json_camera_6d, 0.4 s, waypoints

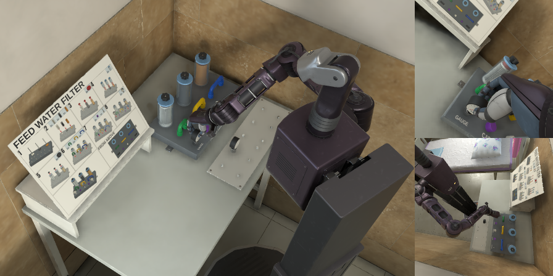R -40 -19 1732, -9 59 80, -83 -49 27, 17, tips 13 23 105, 20 52 106, 5 53 105, -9 36 47, -18 35 43. Base. Camera 1475, 7 -60 -80
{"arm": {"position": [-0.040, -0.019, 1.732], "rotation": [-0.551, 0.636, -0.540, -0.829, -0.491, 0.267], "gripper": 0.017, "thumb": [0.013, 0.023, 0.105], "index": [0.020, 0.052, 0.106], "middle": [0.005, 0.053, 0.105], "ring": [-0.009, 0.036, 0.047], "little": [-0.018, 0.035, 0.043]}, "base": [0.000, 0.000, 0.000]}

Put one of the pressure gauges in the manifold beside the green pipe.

{"arm": {"position": [-0.040, -0.019, 1.733], "rotation": [-0.551, 0.636, -0.540, -0.829, -0.491, 0.268], "gripper": 0.037, "thumb": [0.013, 0.015, 0.105], "index": [0.020, 0.065, 0.105], "middle": [0.005, 0.064, 0.105], "ring": [-0.008, 0.034, 0.050], "little": [-0.018, 0.034, 0.046]}, "base": [0.000, 0.000, 0.000]}
